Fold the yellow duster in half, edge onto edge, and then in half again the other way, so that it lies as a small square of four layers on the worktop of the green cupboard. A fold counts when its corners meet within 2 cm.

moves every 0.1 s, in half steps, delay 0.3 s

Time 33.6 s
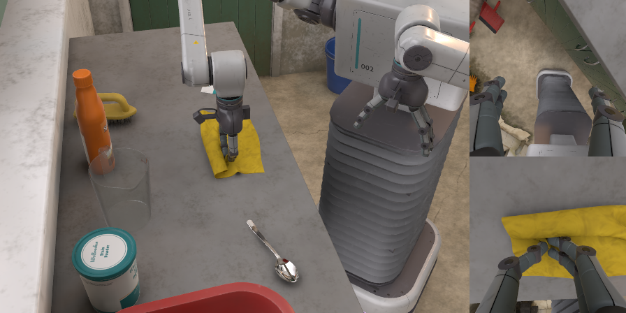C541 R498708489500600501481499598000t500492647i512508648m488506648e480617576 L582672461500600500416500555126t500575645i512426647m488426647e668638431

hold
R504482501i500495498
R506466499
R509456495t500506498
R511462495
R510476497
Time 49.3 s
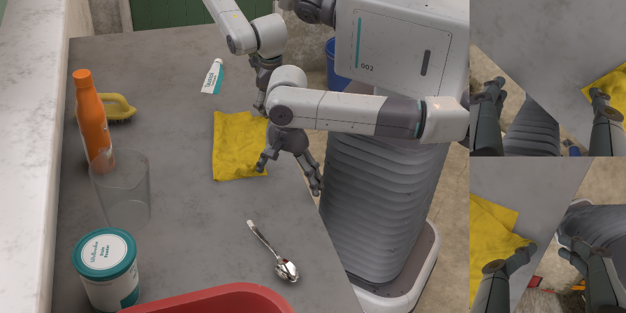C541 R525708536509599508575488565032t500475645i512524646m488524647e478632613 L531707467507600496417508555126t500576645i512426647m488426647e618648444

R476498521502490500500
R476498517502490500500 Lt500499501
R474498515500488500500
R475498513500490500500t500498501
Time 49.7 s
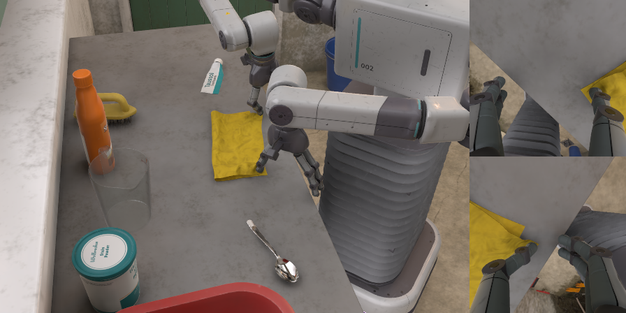C541 R520708540509599508570488571032t500475645i512524646m488524647e479642621 L531707467507600496417508555126t500576645i512426647m488426647e618648444

R479498513500492502500 Lt500499500
R483498508502492502500
R487496506502492502500
R491496505 Lt500499500
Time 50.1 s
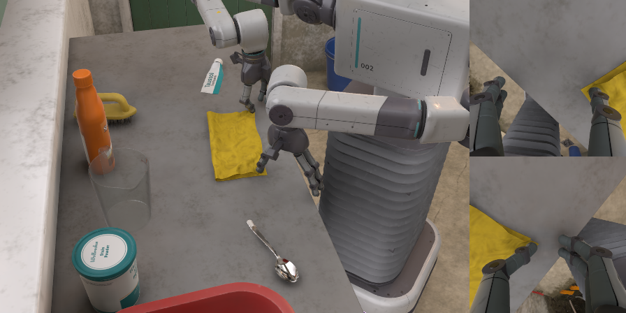C541 R515708542508599508564488576033t500474646i512524646m488524647e481653626 L531707467507600496417508555126t500575646i512426647m488426647e618648444

R496498502
R500498502500500500500 L504498501
hold
hold
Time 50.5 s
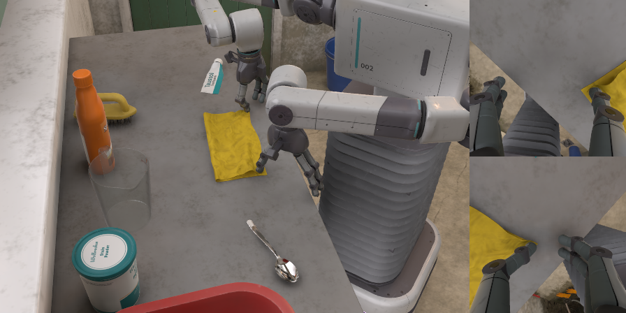C541 R512707543507599510562488578033t500474646i512524646m488524647e481656627 L531707467507600496417508555126t500575645i512426647m488426647e618648444

R500478498498500502500t500495499i500505500m500506500 L508474499
R495458493496498502500t500488499i500511500m500511500 L516450496t500498501
R486450482491496507500t500490499 L535426488500500502500t500499500
R478456472485494512500t500495500 L556418481502500504500t500501500
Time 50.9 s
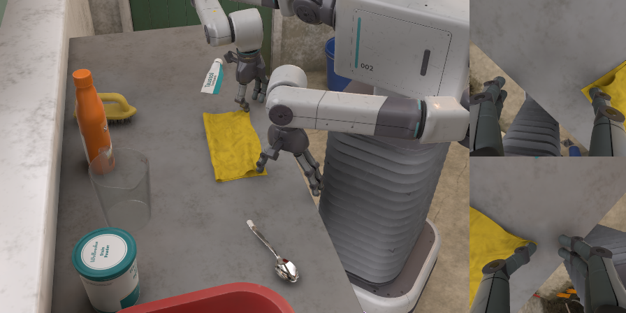C541 R512706543507599509562489578036t500472646i512525646m488525647e481656627 L531706467507600496417508555126t500575645i512426647m488426647e618647443

R476474471483494512500 L571422473505500505500t500501500
R476492473485494512500 L583432468
R486500484 L590442463502500504500
L592452462502500504500e595488472
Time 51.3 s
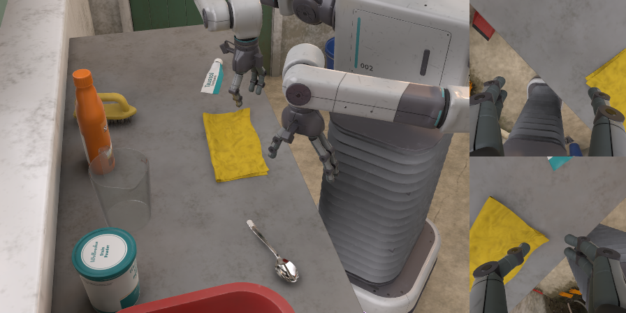C541 R507698537500600500559500581054t500463645i512535646m488534647e481653626 L541690463504600497417505555126t500575645i512426647m488426647e629641438

R502498500498500500500 L596458458504500503500e598490478
L589470457
L574480463502500502500
L555490471
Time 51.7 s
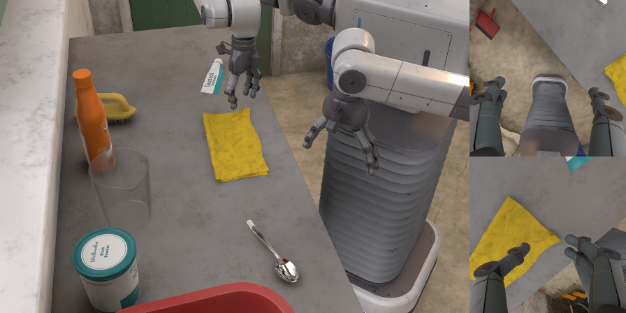C541 R505699535497600496558505581054t500463645i512535646m488535647e481654626 L561680455501600499416501555126t500575646i512426647m488426647e650638432

L530494484
hold
L502498500
hold
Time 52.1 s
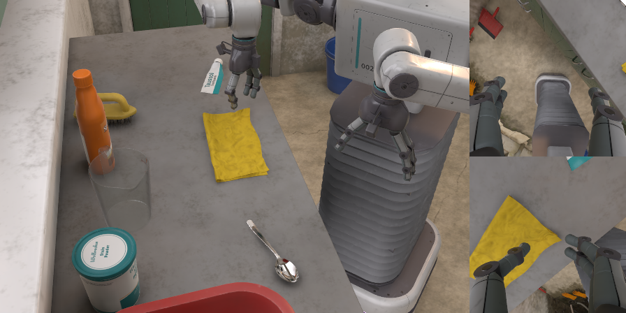C541 R505698535497600496558505581054t500463645i512535646m488535647e481654627 L572677448500600500416500555126t500575646i512426647m488426647e662639431

R502500502t500497500i500503500m500503500
R504516500t500496500i500505500m500505500
R505532495500498502500
R503538496500496502500
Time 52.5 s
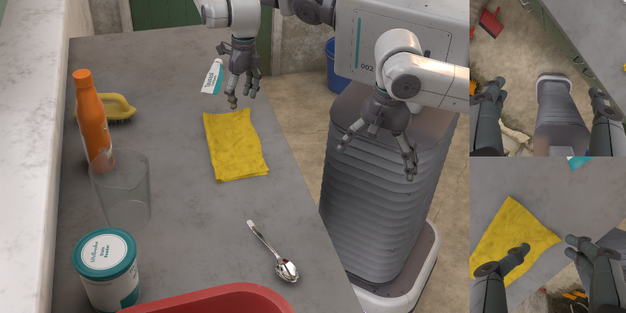C541 R505699535497600496558505581055t500463645i512535646m488535647e481654627 L572677448500600500416500555126t500575646i512426647m488426647e662639431

R504536498
R502524500
R502512502
hold
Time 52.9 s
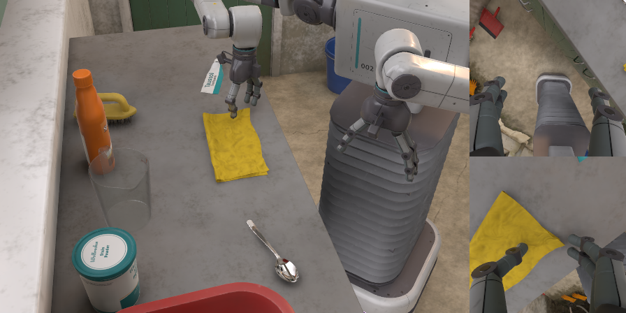C541 R505707534497600496556505582063t500460645i512539646m488539647e481653626 L572677448500600500416500555126t500575646i512426647m488426647e662639431

hold
hold
R500500500t500505500i500495500m500495500
R500500498
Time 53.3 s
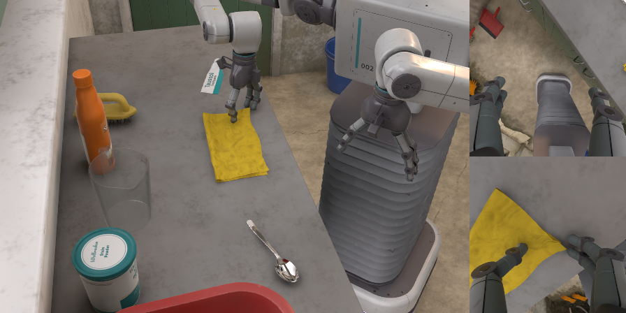C541 R505708534497600496556505583062t500460645i512539646m488539646e481653626 L572677448500600500416500555126t500575646i512426647m488426647e662639431

R498500496t500505500
R497500494t500505500i500495500m500495500
R497500494t500505500i500495500m500495500
R497500494t500505500
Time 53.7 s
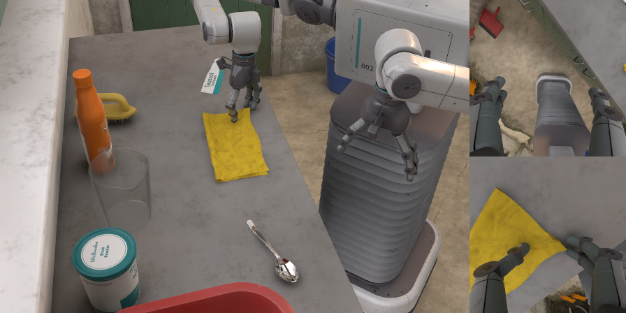C541 R505708533497600496556504583055t500464646i512536646m488537646e481652626 L572677448500600500416500555126t500575646i512426647m488426647e662639431

R495498495t500505500i500495501m500496501
R495498495t500505500m500496501
R497500494t500505500i500495500m500495500
R497500494t500505500i500495500m500495500
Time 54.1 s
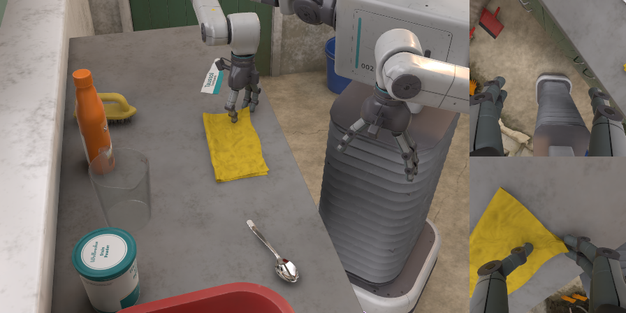C541 R504708532497600497556504582046t500470646i512532646m488534646e480649624 L572677448500600500416500555126t500575646i512426647m488426647e662639431

R497500494t500505500i500494500m500495500
R497500494t500505500i500495500m500495500e495494493
R497500494t500505500i500495500m500495500e497494492
R498500496t500505500i500495500m500495500e497490492
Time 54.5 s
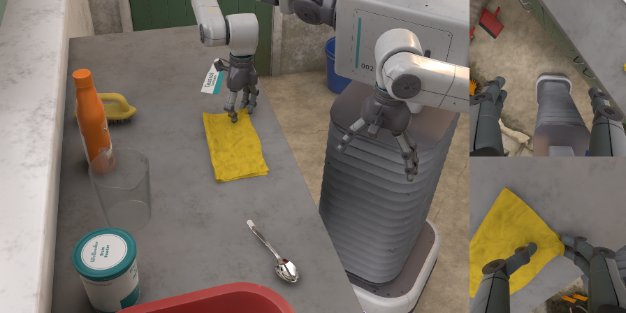C541 R504708531497600497556504583036t500476646i512527647m488530647e480646623 L572677448500600500416500555126t500575646i512426647m488426647e662639431

R495500495t500505500i500495500m500495500
R497500494t500505500i500495500m500495500
R498500496t500505500i500495500m500495500
R497498494t500505500i500495500
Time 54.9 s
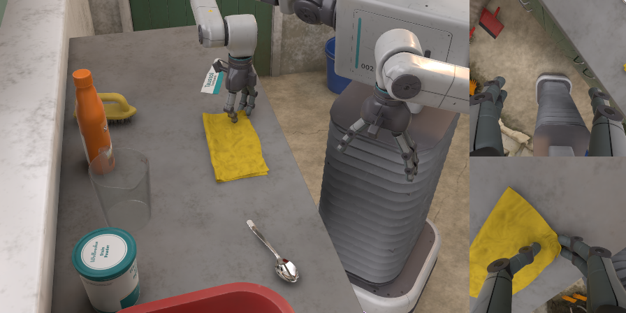C541 R503708530497600496556505582025t500482646i512522647m488526646e479645622 L572677448500600500416500555126t500575646i512426647m488426647e662639431

R497498494t500505500i500495500m500496500
R498498496t500505500i500495500m500496500
R498498496t500505500i500495500m500496500
R498498496t500505500i500495500m500496500
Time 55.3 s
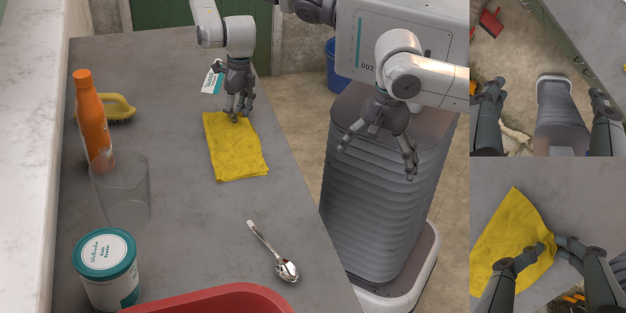C541 R502708528497600496556505582014t500488645i512517647m488521646e479643621 L572678448500600500416500555126t500575646i512426647m488426647e662639431

R500500496t500505500i500495500m500496500
R500500496t500505500i500494500m500496500
Rt500505500i500494500m500496500
Ri500494499m500495500
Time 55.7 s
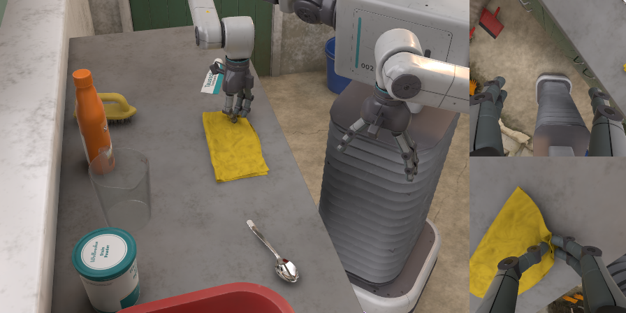C541 R501708527497600496556505582003t500494645i512512647m488517646e479642620 L572677448500600500416500555126t500575646i512426647m488426647e662639431

Rt500501500i500493499m500495500
Ri500492499m500494500
Ri500497499m500494500
R502492500500496500500t500501499m500493499
R501472494500490500500m500492499
R502450488500482500500m500492499
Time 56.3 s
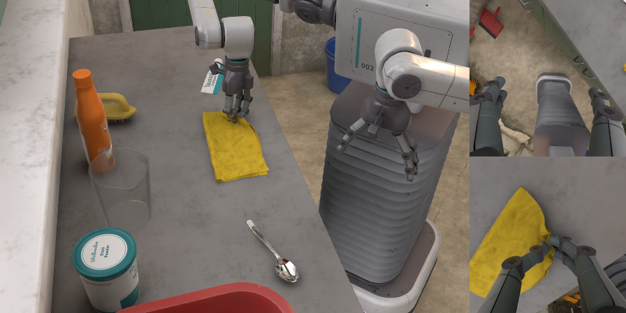C541 R501708527497600496556505582000t500495647i512508648m488512648e479641620 L572677448500600500416500555126t500575646i512426647m488426647e662639431

R507434477500476500500m500492499
R511434472500476500500i500497499m500496499
R508448471500478500500t500505498i500496499m500495498
R507464477500484500500
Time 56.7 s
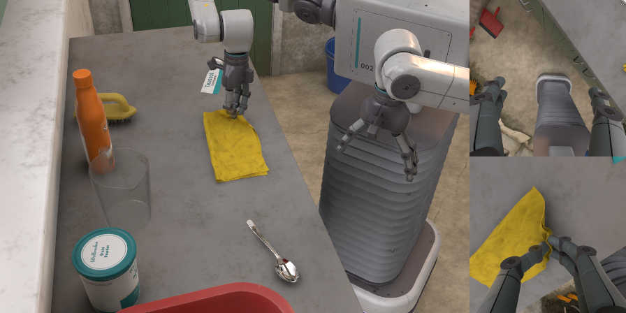C541 R501700524497600496546505589000t500494647i512508647m488507648e479635617 L572677448500600500416500555126t500575646i512426647m488426647e662639431

Ri500497499
hold
R502498502t500506498
hold
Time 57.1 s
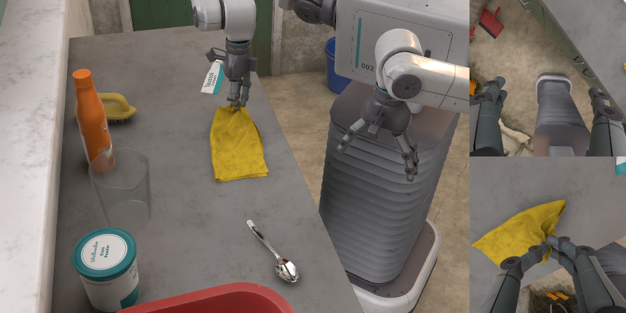C541 R502692519498600496536505593000t500494647i512506647m488507648e479628613 L572677448500600500416500555126t500575646i512426647m488426647e662639431

hold
hold
Ri500497499
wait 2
R503482494500492500500
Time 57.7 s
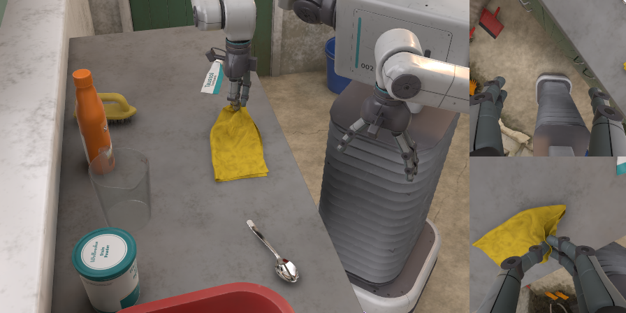C541 R502692519498600496536505593000t500494647i512506647m488508648e479628612 L572677448500600500416500555126t500575646i512426647m488426647e662639431

R506466481502484500500
R508458471502480500500
R510458467500478500500
R509464463500478500500
R509470457502478500500
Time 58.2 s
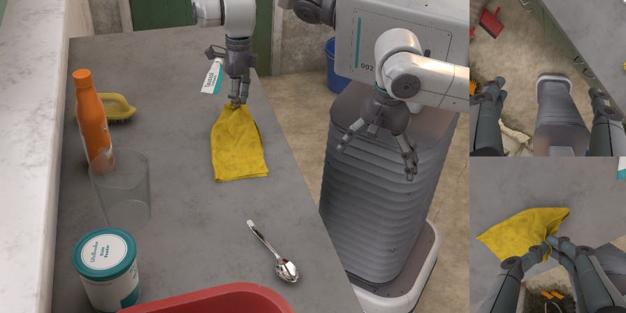C541 R502688516499600496528504596000t500494647i512506647m488508648e480625611 L572677448500600500416500555126t500575646i512426647m488426647e662639431

R510480452502480500500
R514488452500480500500
R517494456500480500500
R514498464500484500500
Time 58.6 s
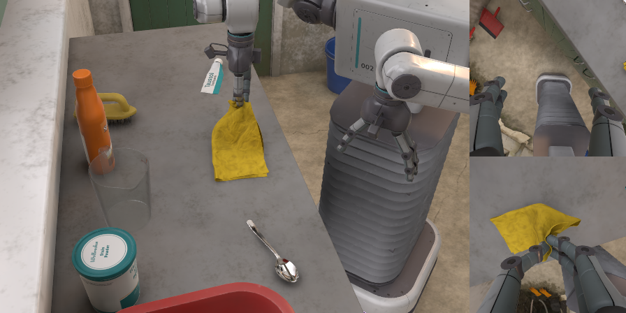C541 R504681506499600498511502599000t500494647i512506647m488508648e482614599 L572677448500600500416500555126t500575646i512426647m488426647e662639431

R509500479498492500500
hold
hold
hold
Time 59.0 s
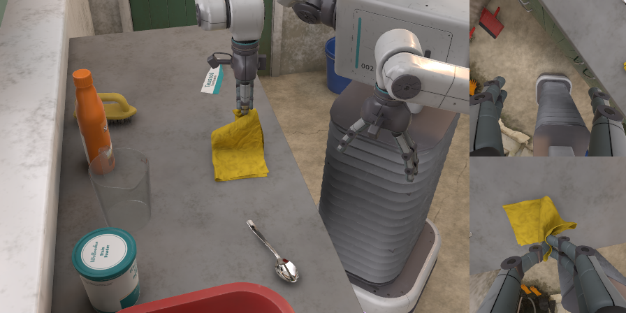C541 R507681498500600498500502600000t500494647i512506647m488508648e483611590 L572678448500600500416500555126t500575646i512426647m488426647e662639431

hold
hold
hold
hold
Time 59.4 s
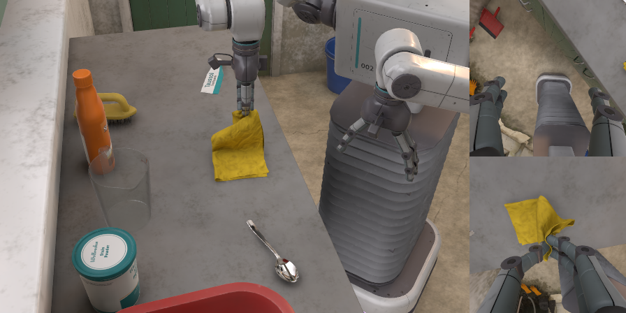C541 R507681498500600497500503600000t500494647i512506647m488508648e483611591 L572677448500600500416500555126t500575646i512426647m488426647e662639431

hold
hold
R501496494500484500500
R502498488500466500500e496508480
R504500483500458500500e493510477
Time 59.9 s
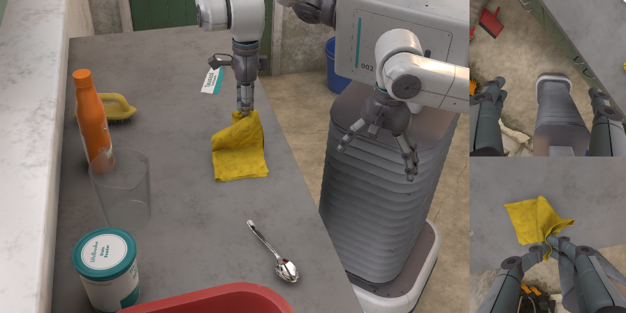C541 R507681498500600497500503600000t500494647i512506647m488508648e483611591 L572677448500600500416500555126t500575646i512426647m488426647e662639431

R504500483500456500500
R506500483500454500500
R506504485500454500500
R506504483500454500500
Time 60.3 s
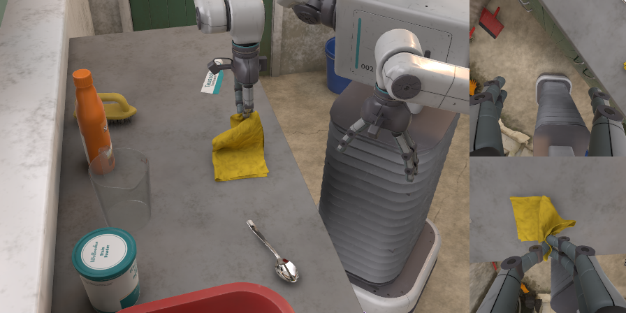C541 R507681495501600497477503597000t500494647i512506647m488508648e482612587 L572677448500600500416500555126t500575646i512426647m488426647e662639431

R504504483498456500500
R504504483498460500500
R504506487500466500500
R505502493500478500500
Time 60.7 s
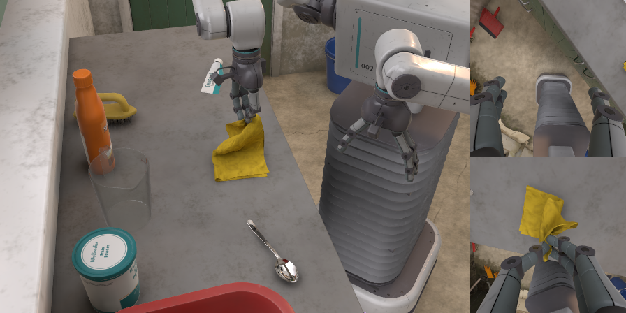C541 R508683492502600498445503583000t500494647i512506647m488508648e482613583 L572677448500600500416500555126t500575646i512426647m488426647e662639431

hold
hold
hold
hold
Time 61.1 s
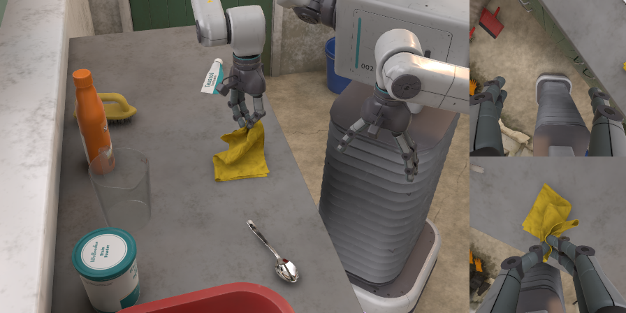C541 R508684489502600498429503570000t500495647i512506647m488508648e481613581 L572678448500600500416500555126t500575646i512426647m488426647e662639431

hold
hold
hold
hold
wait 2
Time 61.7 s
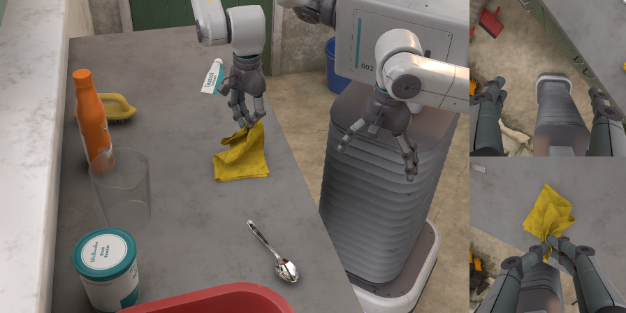C541 R508684489502600498429503570000t500495647i512506647m488508648e481613581 L572677448500600500416500555126t500575646i512426647m488426647e662639431

hold
R498494516500516500500e497506508
R496492531500532500500e495508525
R495490543500542500500e497506537
R494490547500546502500e499504540
R494494551500548502500
R495500553500546500500
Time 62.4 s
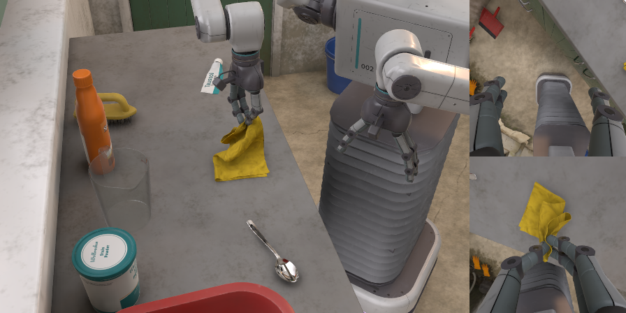C541 R507683494502600497444503583000t500495647i512506647m488508648e481614587 L572677448500600500416500555126t500575646i512426647m488426647e662639431

R493506555502544500500
R493510557502540500500
R497514555500532500500 L502498502
R497520553500528500500
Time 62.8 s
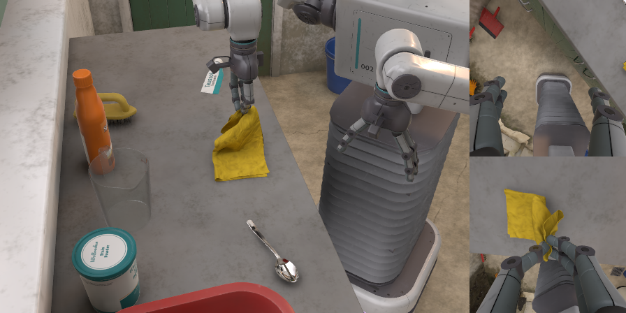C541 R505683506500600497476503597000t500494647i512506647m488508648e480617598 L572677448500600500416500555126t500575646i512426647m488426647e662639431

R497524553500524500500
R498526551502518500500
R499524544502514500500
R500520536500510502500
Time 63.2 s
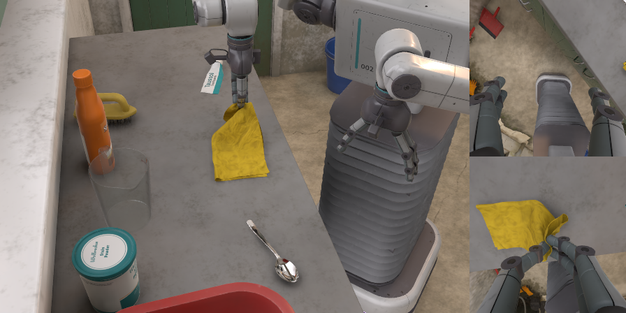C541 R504688517500600496497504600000t500495647i512506647m488508648e479626610 L572677448500600500416500555126t500575646i512426647m488426647e662639431

R503512522500506502500
R503502508
hold
hold
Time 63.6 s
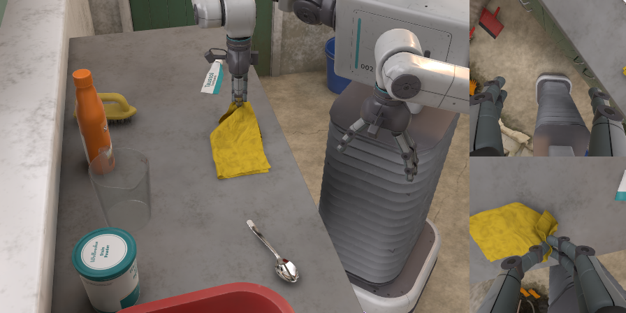C541 R503693525500600497505503600000t500495647i512506647m488508648e479635617 L572677448500600500416500555126t500575646i512426647m488426647e662639431

hold
L481498506t500495500i500505500m500505500
L457498513500502500500
L442500517500504502500t500496500i500505500m500505500
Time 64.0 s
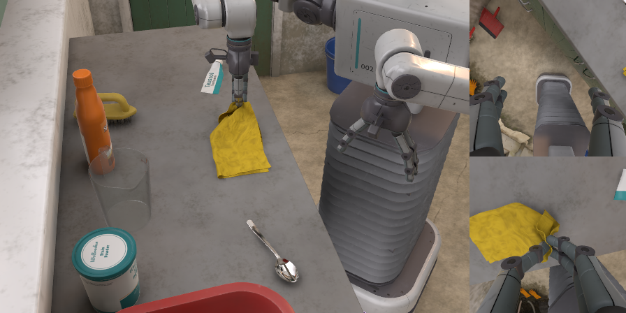C541 R503693524499600497506503600000t500495647i512506647m488508648e479635617 L572678448500600500416500555126t500575646i512426647m488426647e662639431

L434500520500504504500t500497500i500504500m500504500
L434502522502506504500t500497500i500504500m500504500
L438502524503508506500t500497500i500504500m500504500
L439504526503510508500t500497500i500504500m500504500
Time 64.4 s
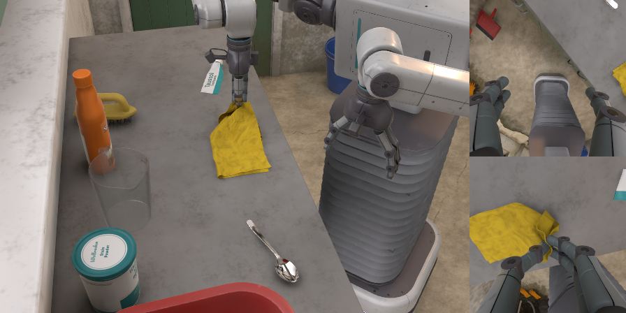C541 R503693524499600497505503600000t500495647i512506647m488508648e479634617 L560678451499600501418499557119t500569646i512433647m488433647e651638432

L439504526505510507500t500497500i500504500m500504500
L437506528505512507500t500497500i500504500m500504500
L437506530505512507500t500497500i500504500m500504500e448504519
L439508532507514509500t500497500i500504500m500504500e448504521
